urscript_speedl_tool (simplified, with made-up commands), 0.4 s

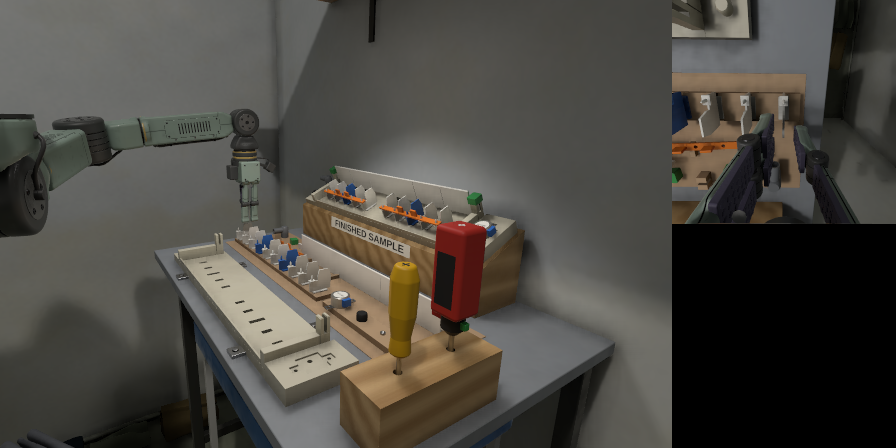R -242 260 1070, 0 100 0, -55 0 83, 20. Base. Camera 339, 0 26 97, 100 -1 0

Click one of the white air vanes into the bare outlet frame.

speedl(in_tool([0.000, 0.000, 0.016, 0.00, 0.00, 0.00]), a=5)
rq_move(213)
set_base([0.000, 0.000, 0.000])
